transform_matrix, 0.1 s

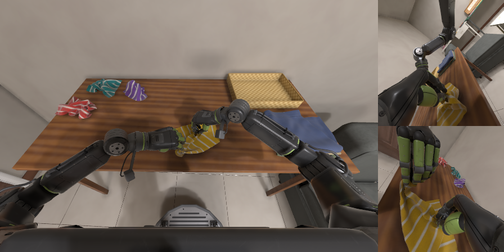R 462 -41 844, 5 12 -99, 46 88 13, 0, tips 15 43 123, 21 55 126, 4 55 124, -12 50 122, -27 52 109. L 361 38 881, 30 -42 -85, -6 89 -46, 0, tips 14 -42 124, 23 -53 126, 4 -52 124, -12 -47 121, -28 -49 109. Base. Head 0 52. Camera 97 0 1352, 62 0 -79, 0 -100 0
right matrix: -0.887 0.458 0.053 0.462 0.461 0.879 0.119 -0.041 0.008 0.130 -0.991 0.844; gripper: 0.000; thumb: 0.015 0.043 0.123; index: 0.021 0.055 0.126; middle: 0.004 0.055 0.124; ring: -0.012 0.050 0.122; little: -0.027 0.052 0.109
left matrix: -0.951 -0.063 0.304 0.361 -0.194 0.886 -0.421 0.038 -0.243 -0.459 -0.854 0.881; gripper: 0.000; thumb: 0.014 -0.042 0.124; index: 0.023 -0.053 0.126; middle: 0.004 -0.052 0.124; ring: -0.012 -0.047 0.121; little: -0.028 -0.049 0.109
base: 0.000 0.000 0.000
head: 0.000 0.906

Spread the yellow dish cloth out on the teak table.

right matrix: -0.883 0.467 0.050 0.461 0.470 0.874 0.124 -0.043 0.015 0.133 -0.991 0.847; thumb: 0.017 0.055 0.118; index: 0.021 0.045 0.122; middle: 0.004 0.052 0.123
left matrix: -0.950 -0.063 0.304 0.361 -0.194 0.886 -0.421 0.038 -0.243 -0.459 -0.855 0.881; thumb: 0.017 -0.060 0.118; index: 0.020 -0.041 0.121; middle: 0.004 -0.050 0.123
head: 0.002 0.905
